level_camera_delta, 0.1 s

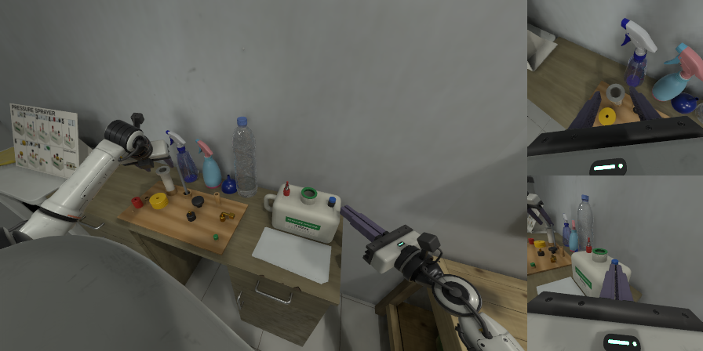R 236 435 358, -42 17 89, 90 0 43, 3. L -381 431 568, -19 79 58, 95 0 31, 68. Base. Head 36 40. Camera 594, 0 64 77, 100 0 0

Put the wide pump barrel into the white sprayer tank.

R500500500500500500503 L496515511500500500500 B500500500 E499500
